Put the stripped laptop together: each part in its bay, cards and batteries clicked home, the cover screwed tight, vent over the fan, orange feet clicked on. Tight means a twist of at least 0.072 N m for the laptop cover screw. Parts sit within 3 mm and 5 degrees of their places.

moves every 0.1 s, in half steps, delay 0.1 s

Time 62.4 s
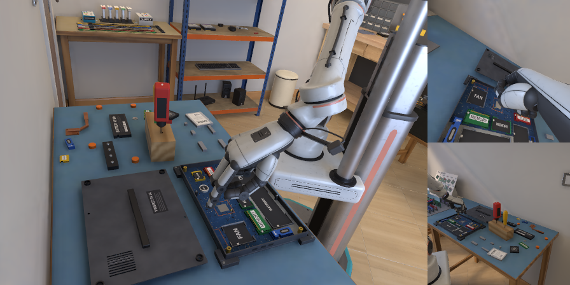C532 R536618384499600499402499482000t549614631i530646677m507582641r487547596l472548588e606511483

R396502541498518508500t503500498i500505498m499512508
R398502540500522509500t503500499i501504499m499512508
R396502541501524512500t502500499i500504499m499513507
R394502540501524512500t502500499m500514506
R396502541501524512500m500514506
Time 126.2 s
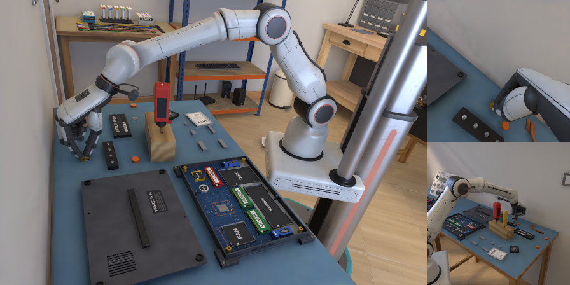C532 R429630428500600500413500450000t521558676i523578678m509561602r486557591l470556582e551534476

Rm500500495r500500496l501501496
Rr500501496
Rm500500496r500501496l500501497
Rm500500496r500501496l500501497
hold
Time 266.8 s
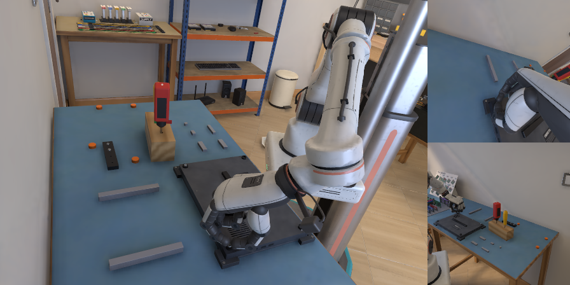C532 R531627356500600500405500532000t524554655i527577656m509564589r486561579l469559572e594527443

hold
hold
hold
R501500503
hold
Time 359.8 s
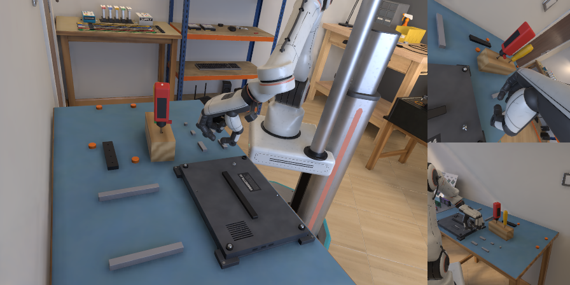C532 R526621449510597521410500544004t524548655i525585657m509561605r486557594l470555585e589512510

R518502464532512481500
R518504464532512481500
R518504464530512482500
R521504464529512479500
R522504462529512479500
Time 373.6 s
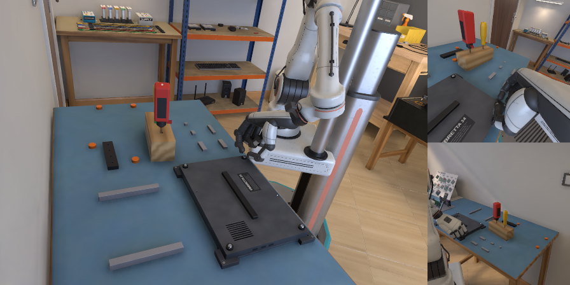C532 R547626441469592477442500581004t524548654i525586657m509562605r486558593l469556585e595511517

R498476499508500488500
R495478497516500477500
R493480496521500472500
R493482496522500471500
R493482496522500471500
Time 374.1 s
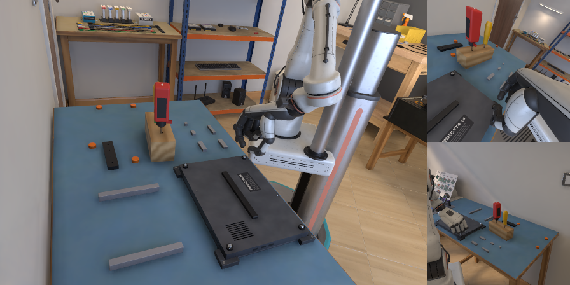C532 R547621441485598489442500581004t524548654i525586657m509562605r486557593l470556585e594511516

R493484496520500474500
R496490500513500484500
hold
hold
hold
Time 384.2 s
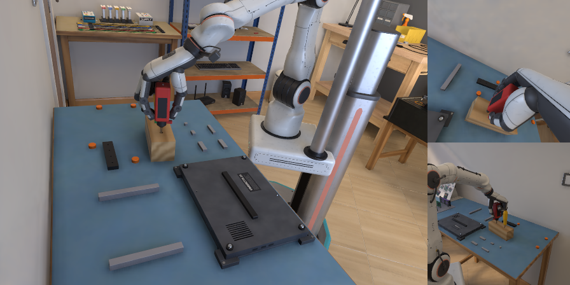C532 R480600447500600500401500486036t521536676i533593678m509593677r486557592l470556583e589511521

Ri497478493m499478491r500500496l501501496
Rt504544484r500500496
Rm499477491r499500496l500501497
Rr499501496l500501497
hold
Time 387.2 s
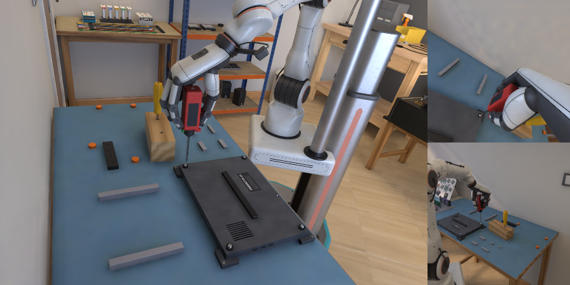C532 R502590421500600499405499470035t522536676i533593678m509593678r486561579l469559572e591511521

R499514502501500498500
R499510502t503544484i498478493m499477490
R501506503
R501504503
hold
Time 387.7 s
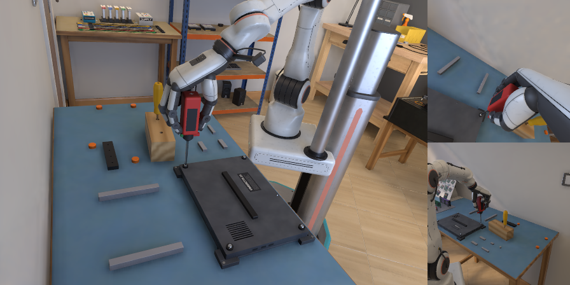C532 R501594421501600499405500470035t521536676i534593678m509593678r486561579l469559572e591511520

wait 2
R499502502
R500502500
R501502498
R503502499
R504502502
R504502505
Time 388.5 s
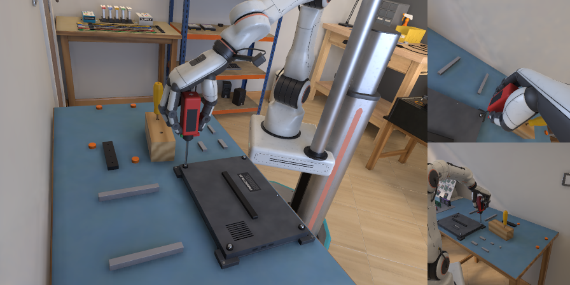C532 R501594421501600499405500470035t521536676i534593678m509593678r486561579l469559572e590511519

R504502506
R501502507
R497502505
R496502503
R497502501
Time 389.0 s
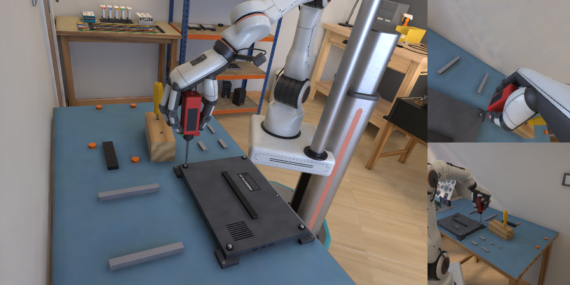C532 R501594422500600499405500470035t521536676i534592678m509593678r486561579l469559572e591511520

R500502500
R502502501
R504506502
R503512504
R501516503
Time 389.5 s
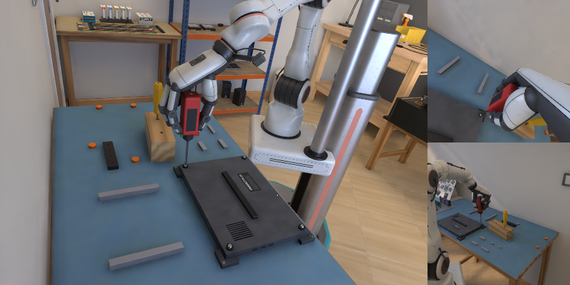C532 R501594421501600499405500470035t521536676i534592678m509593678r486561579l469559572e591511520

R501520503
hold
Rt505545484m499478491
hold
hold
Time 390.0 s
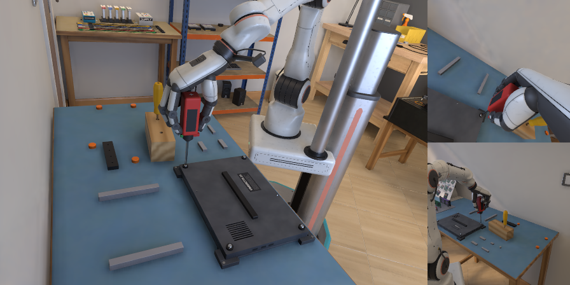C532 R501594421500600499405500470035t521536676i534592678m509593677r486561579l469559572e590511519

hold
hold
hold
hold
hold
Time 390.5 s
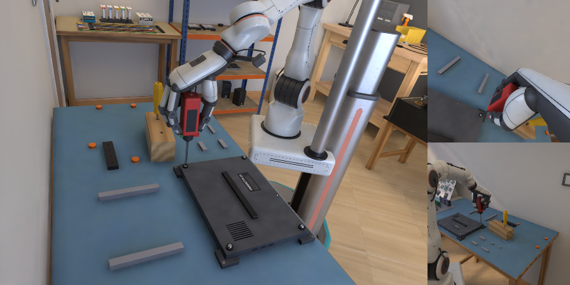C532 R501594421501600499405500470035t521536676i534592678m509593678r486561579l469559572e590511519

hold
hold
hold
hold
hold
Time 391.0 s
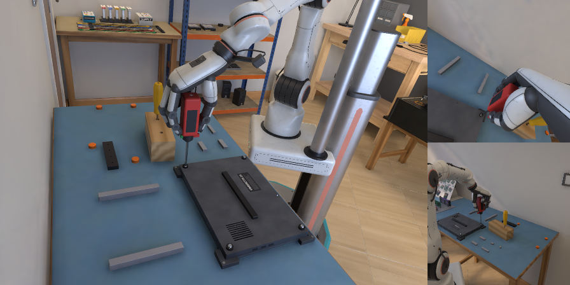C532 R501595421501600499405500470035t521536676i534593678m509593678r486561579l469559572e590511519

hold
hold
hold
hold
hold
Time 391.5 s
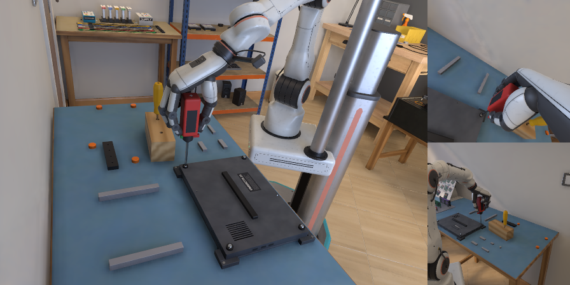C532 R501595421501600499405500470035t521536676i534593678m509593678r486561579l469559572e590511519

hold
hold
hold
hold
Rt514544484i497482494m498475490
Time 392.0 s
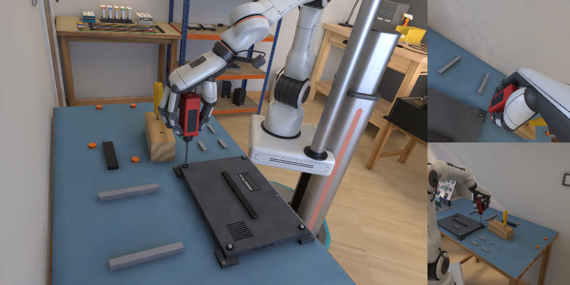C532 R501595421500600499405500469035t514537676i534590677m510595678r485561579l469559572e590511519

R500512504500504500500
Rt517545484
hold
hold
R500504504502492501500t518546484
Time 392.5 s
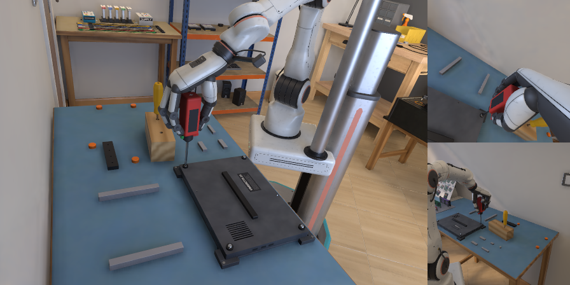C532 R501595421501600498405500468035t513536676i534589677m510595678r485561579l469559572e591511520

R500496504502478501500t519546484m497474490
R501492503500472500500
R501492503500472500500
R501492503499474502500t514546483i497480493m499477490
R502492501497478501500
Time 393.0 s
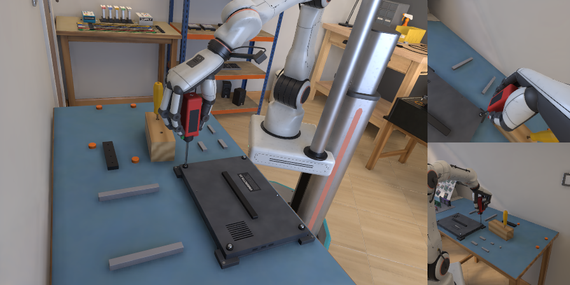C532 R501595421501600500415501447035t522536677i534592678m508592678r485561579l469559572e592511522

R502490501498480499500
R502490501498482499500t506546483
R499490502497482501500
R501492503500482500500t502546482i497477492m499481491
R501498503500484500500
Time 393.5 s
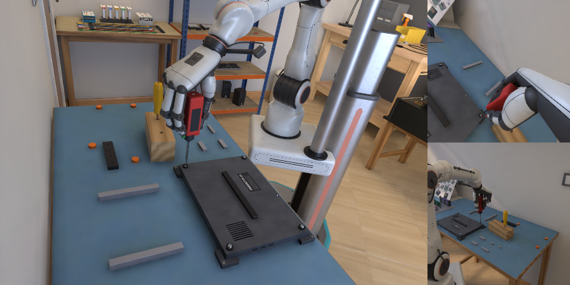C532 R501594421501600499427500431035t528536677i534593678m508590677r485561579l469559572e592511522

R501494503498486499500t501546483m499481492
R501488503498488499500
R502484501500490500500
R502488501500494500500t500545483
R501492503
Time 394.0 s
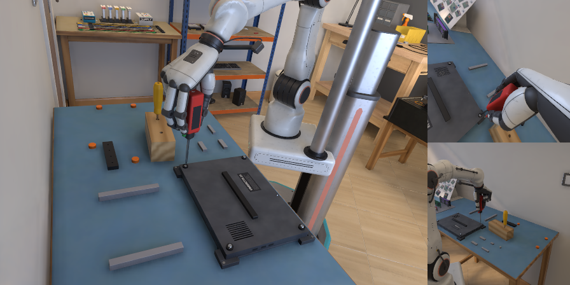C532 R502592421501600499436500423035t527536677i533593678m508591678r485561579l469559572e591511522

hold
hold
R509488482500502500500
R521480459500504500500t500545483i497478493m500480491
R531480435500508500500
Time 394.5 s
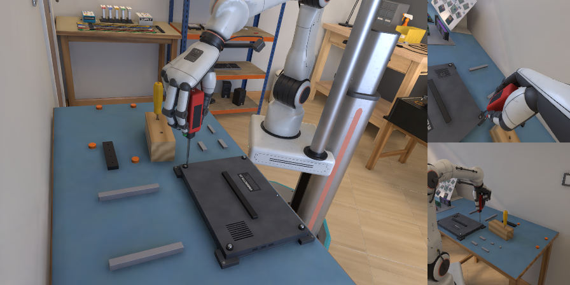C532 R503590418501600499435500424035t525536677i533593678m508591678r485561579l469559572e591511522

R537486420500512500500
R540492413500514500500
R542492409498514499500
R542492409498516499500t500545483
R543492407499518502500
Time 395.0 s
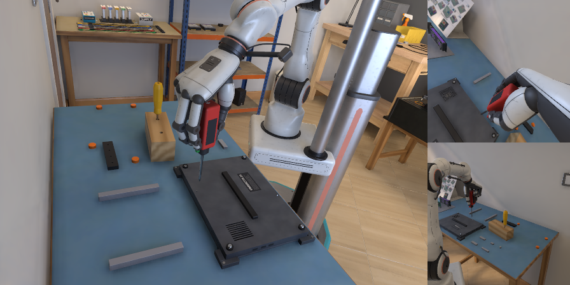C532 R512588396502600499427501432035t524536677i533593678m509592678r485561579l469559572e586512512

R543494407499518502500
R543492407497518501500
R542492409498516499500
R540494413498514499500
R538498418498512499500
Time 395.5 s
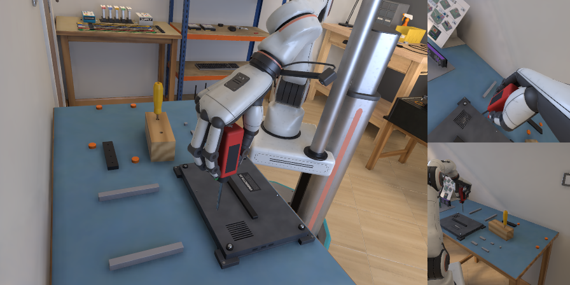C532 R524587370501600499416501445035t521537676i533593678m509593678r485561579l469559572e583518493

R535502428499510502500
R526510446499506502500
R516516464
R506510483498500499500
R502500496
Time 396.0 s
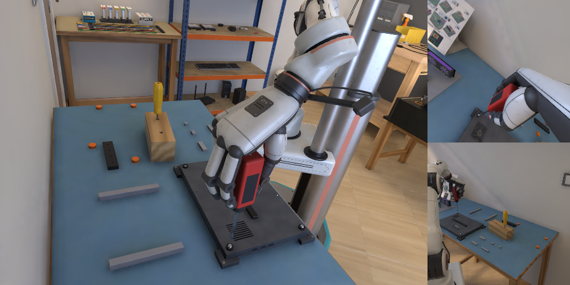C532 R530590354500600500413500451035t521537676i533593678m509593678r485561579l469559572e583527477

hold
R500496504498500499500
hold
R499498502t501544484m499477490
R501506503
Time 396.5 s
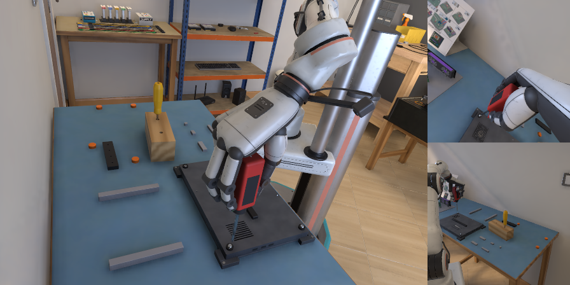C532 R530590354501600499413500451035t521537676i533593678m509593678r485561579l469559572e583527476

R500514504
R500514504
R499508502
R501506503
R501504503
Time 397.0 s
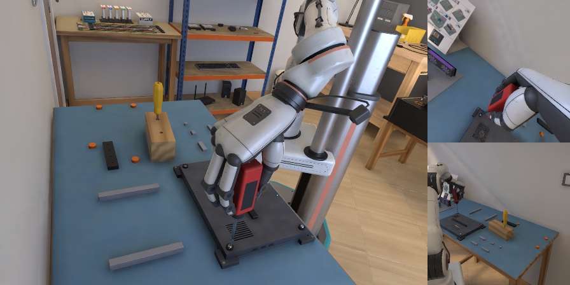C532 R530593354501600499413500451035t520536676i533593678m509593678r485561579l469559572e583527477

R501502503
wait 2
R501506503
R501512503
R501516503
R499520502
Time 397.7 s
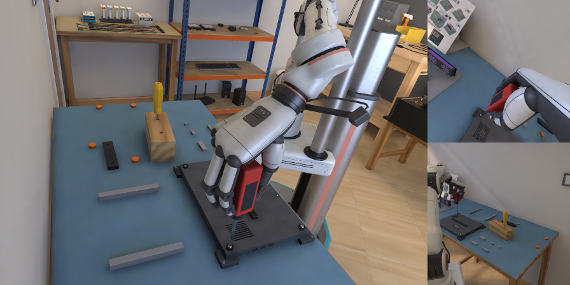C532 R530594354501600498413500451035t520536676i533592678m509593678r485561579l469559572e583527477

hold
R501520503t505544484i498480493
hold
hold
hold
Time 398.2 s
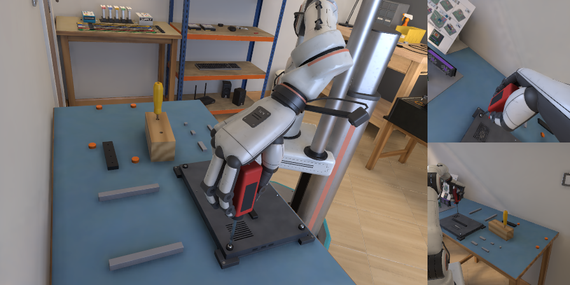C532 R530594354501600498413500451035t519537676i533592678m509593678r485561579l469559572e583527476

hold
hold
hold
hold
hold
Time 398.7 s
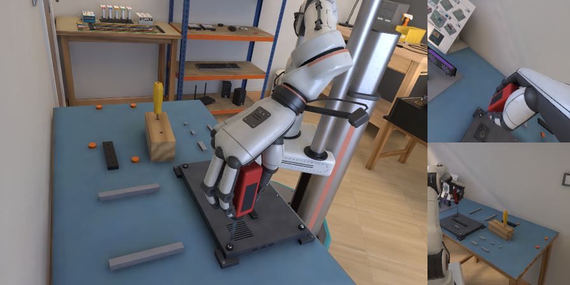C532 R530594354501600498413500451035t519537676i533592678m509593678r485561579l469559572e583527476

hold
hold
hold
Rt506544484m499476490
hold
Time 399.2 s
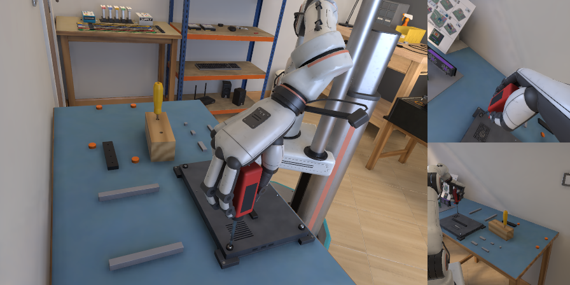C532 R530595354501600498413500451035t519536676i533592678m509593678r485561579l469559572e583527476

hold
hold
hold
hold
hold
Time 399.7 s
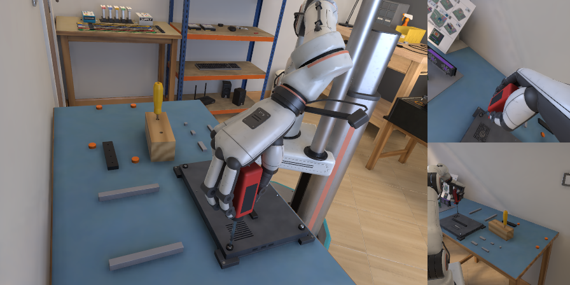C532 R530595354501600498413500451035t519536676i534592678m510594678r485561579l469559572e583527476

Rt510544484i497481494m497475489
hold
Rt514544484i497483494m497474488
hold
Rt517545484m498474489
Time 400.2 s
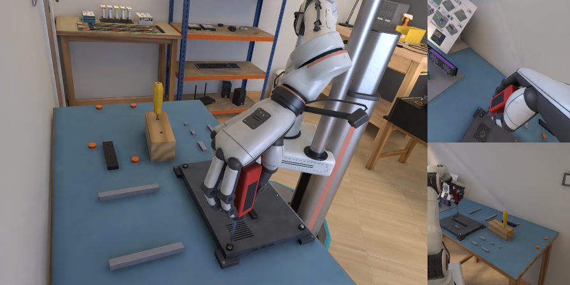C532 R531595354501600498414500449035t513536676i534590677m509595678r485561579l469559572e583527477

hold
R498512504502502501500
R498504504502492501500t518545484
R498496504502480501500
R498494504500472500500
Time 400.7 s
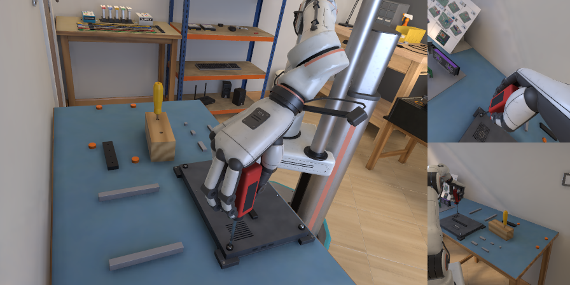C532 R531595354501600498417500444035t516536676i533591677m508594678r485561579l469559572e583526478

R499492502500472500500
R501492503499476502500
R502492501497478501500i498480494m500478490
R501492503497480501500
R499492502497482501500t505546483
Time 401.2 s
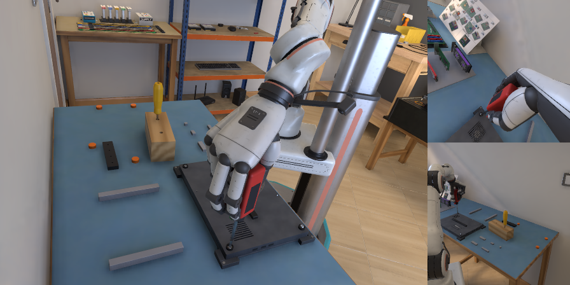C532 R531595354501600499434500425035t527536677i533593678m509591677r485561579l469559572e581524481

R501492503498482499500
R501494503498482499500t501545483i497478493
R499494502498484499500
R499490502498484499500
R501486503500488500500
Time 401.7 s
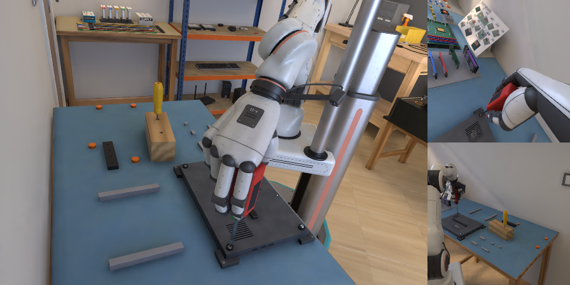C532 R531594354501600499448500415035t527536677i534593678m509591677r485561579l469559572e580524483

R501484503500490500500t501545483
R502488501
hold
Rt500545483
R501496503
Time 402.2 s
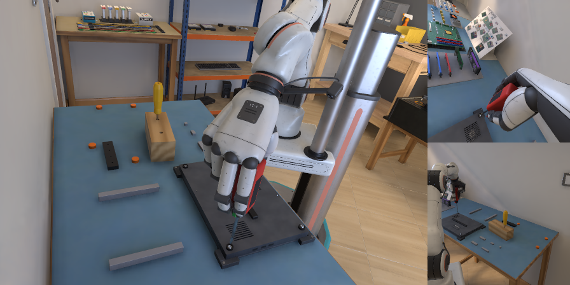C532 R531592354501600499453500412035t526536677i534593678m509591677r485561579l469559572e579524483

R504494505
R519486512500502500500
R537478519500504500500
R561478529500512500500
R577486535500518500500t500545483i497479493m499479491
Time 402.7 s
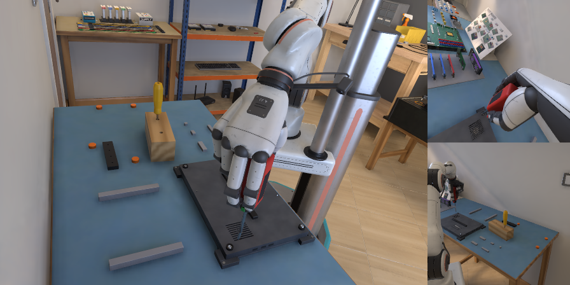C532 R536589357501600499451499413035t524536677i534593678m509592677r485561579l469559572e581522486

R588490539500522500500
R591490542502526501500
R591490542503526499500
R591492542503526499500
R582496538503522499500
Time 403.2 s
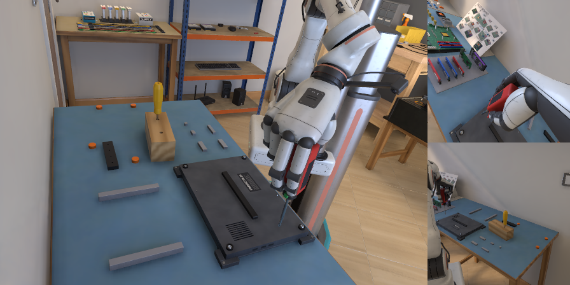C532 R560587367501600497433499426035t522536676i533593678m510592678r485561579l469559572e591515498

R571500532503516499500
R553510525503510499500
R534518517
R515514510
R504502505
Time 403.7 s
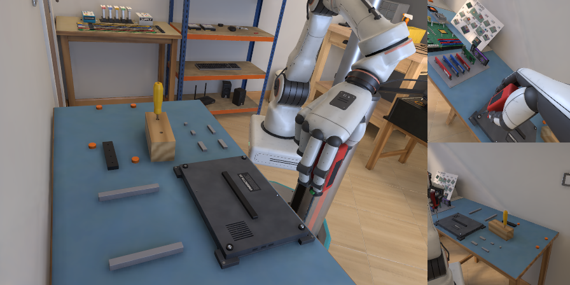C532 R575590373500600498425499434035t522536676i533593678m510592678r485561579l469559572e596514503

hold
hold
hold
Rt501544484i498480494m498477490
hold
R496498503
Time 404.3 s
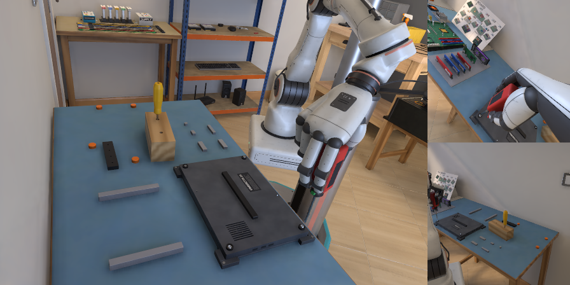C532 R575590373501600498425500434035t522536676i534593678m509593678r485561579l469559572e596514503

hold
hold
hold
R499502502
R499510502
R499512502
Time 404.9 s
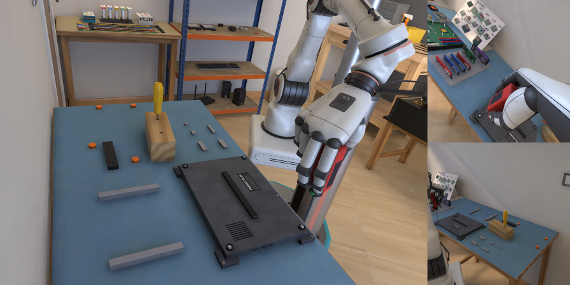C532 R574591373501600498425500434035t521536676i534593678m509593678r485561579l469559572e596514503

R501508503
R501506503
R499504502
hold
hold
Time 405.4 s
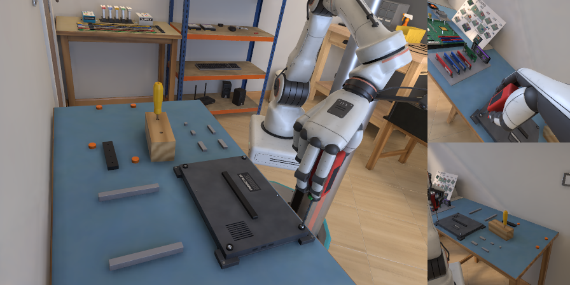C532 R575594373501600498425500434035t521536676i534593678m509593678r485561579l469559572e596514503

hold
R499506502
R501512503
R500516504
R498520504503500499500
hold
Rt505545484i497479493m499478491
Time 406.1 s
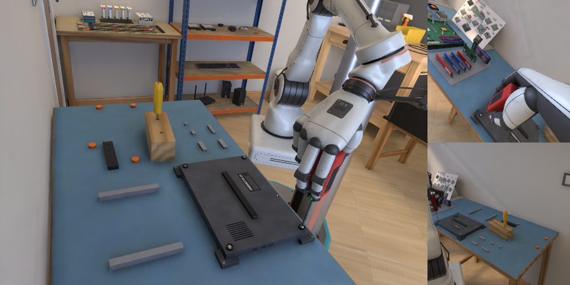C532 R574594373501600498425500434035t521536676i534592678m509593678r485561579l469559572e596514502

hold
hold
hold
hold
hold
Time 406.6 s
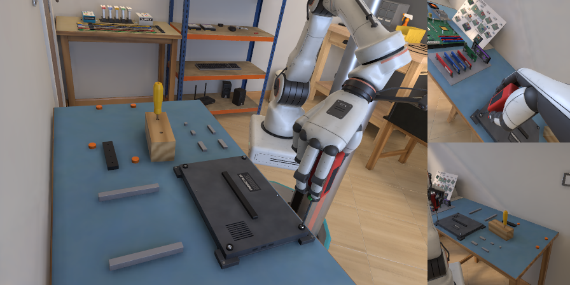C532 R574594373501600499425500434035t521536676i533593678m508593678r485561579l469559572e596514502

hold
hold
hold
hold
hold
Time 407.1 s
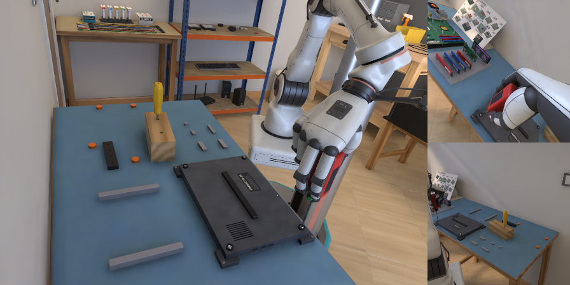C532 R574594373501600499425500434035t521536676i533593678m508593678r485561579l469559572e596514502

hold
hold
hold
hold
hold
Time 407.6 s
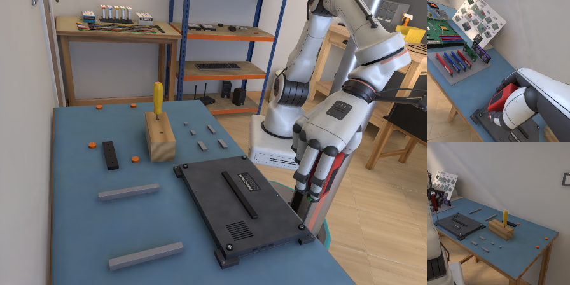C532 R574595373501600499425500434035t521536676i533593678m508593678r485561579l469559572e596514502

hold
hold
hold
hold
hold
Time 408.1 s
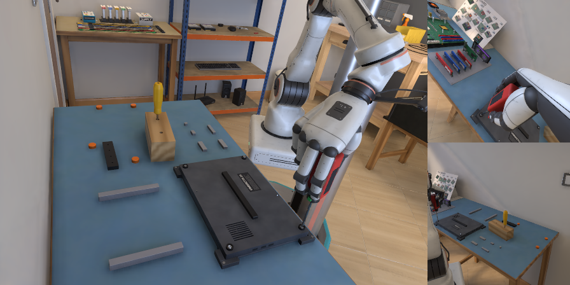C532 R574595373501600499425500434035t521536676i533592678m508593678r485561579l469559572e596514502

R500512504500502500500
hold
hold
hold
Rt512545484i497482494m499475490
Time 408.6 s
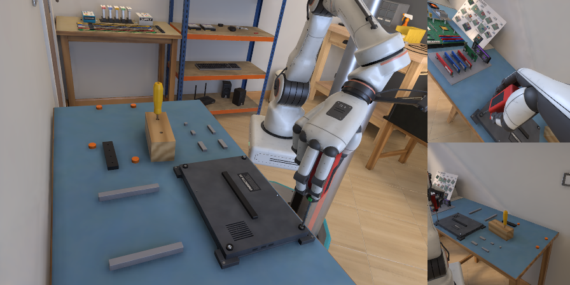C532 R575595373501600498425500433035t515536676i534590677m509594678r485561579l469559572e596514502

hold
Rt516546484i497484495
hold
Rt517546483
hold
R498510504502502501500
R498502504502492501500t518546483i497484494
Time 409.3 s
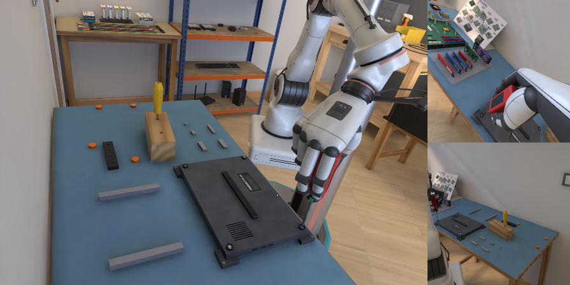C532 R575595373501600498426500432035t514536676i534589677m510594678r485561579l469559572e596514503

R498494504502480501500
R498492504500472500500
R499490502500472500500
R499490502500474500500i497480493
R502490501498478499500
